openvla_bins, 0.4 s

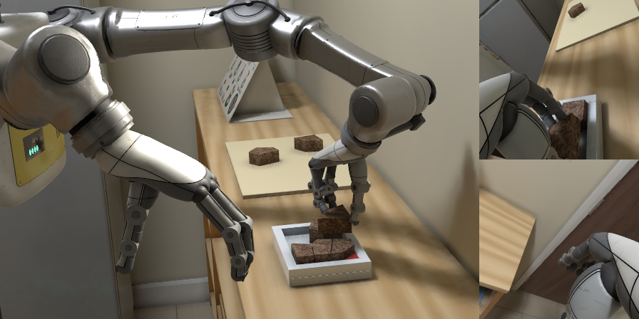R -59 104 809, 6 95 30, 99 -1 -15, 104, tips 9 -10 133, 25 112 135, 7 113 135, -11 113 131. L 173 87 1324, 6 95 30, 60 21 -77, 48, tips 13 -16 134, 26 -81 135, 7 -81 135, -11 -47 60. Base. Camera 1427, -6 -95 -30

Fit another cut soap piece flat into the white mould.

128 128 128 128 128 128 255 128 128 128 128 128 128 128 128 128 128 128 128 129 129 131 128 130 129 83 128 128 128 128 128 128 128 128 129 128 128 128 128 128 128
